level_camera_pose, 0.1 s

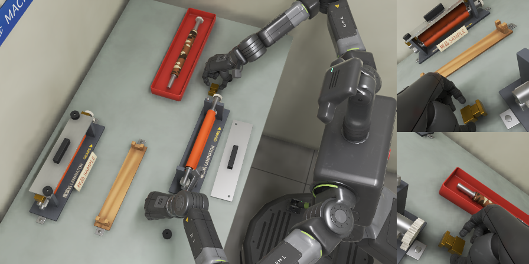R 70 1429 1063, -4 99 -10, -94 0 33, 20, tips 15 22 124, 15 70 126, 6 43 74, -10 41 66, -22 39 60. L -92 1428 600, 4 100 9, 94 0 -34, 21, tips 15 -22 124, 15 -72 125, 6 -43 74, -10 -41 66, -22 -39 60. Base. Camera 1456, 1 85 52, 100 -1 0
R518857516496599490406500533020t500500500i500500500m500500500r500500500l500500500 L477857400504600509594500466021t500500500i500500500m500500500r500500500l500500500 B500500500

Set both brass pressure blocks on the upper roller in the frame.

R518859516496599490406500533013t500504500i500494500m499500500 L477859400504600509594500465016t500498500i500503500
